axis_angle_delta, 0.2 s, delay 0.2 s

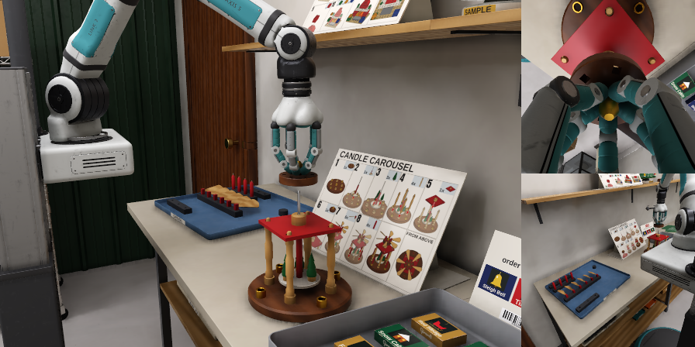R 457 -390 296, 1 -1 -100, -14 -99 1, 11, tips 0 -13 146, 13 -4 146, 8 11 147, -8 11 146, -13 -4 145. Base. Camera -14 -1262 506, 39 89 -22, 91 -41 -2

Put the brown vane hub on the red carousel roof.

position: 0.0 -0.4 -1.0; rotation: -0.71 0.60 -0.36 0.6; gripper: 1.0; thumb: 0.0 2.0 -1.3; index: -2.7 1.0 -2.2; middle: -1.5 -2.7 -2.2; ring: 1.7 -2.3 -2.0; little: 2.4 1.1 -1.9
base: 0.0 0.0 0.0
